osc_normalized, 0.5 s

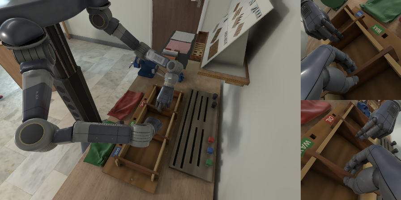R 515 -167 80, 0 8 -100, 2 100 8, 3, tips 15 37 124, 25 55 126, 7 56 125, -10 43 56, -22 42 51. L 515 0 78, -2 -8 -100, 6 100 -8, 3, tips 17 -38 124, 25 -57 125, 9 -56 124, -10 -43 56, -22 -42 51. Base. Camera 642 -518 720, -23 64 -74, 94 35 1

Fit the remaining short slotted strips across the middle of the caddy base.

[0.000, 0.003, -0.003, 0.000, 0.000, 0.000, 0.75, -0.015, -0.195, 0.072, 0.026, 0.116, 0.038, 0.012, 0.108, 0.045, 0.000, 0.000, 0.000, 0.000, 0.000, 0.000, -0.002, 0.001, -0.005, 0.000, 0.000, 0.000, 0.75, -0.015, 0.209, 0.089, 0.015, -0.096, 0.026, 0.028, -0.121, 0.048, 0.000, 0.000, 0.000, 0.000, 0.000, 0.000, 0.000, 0.000, 0.000]
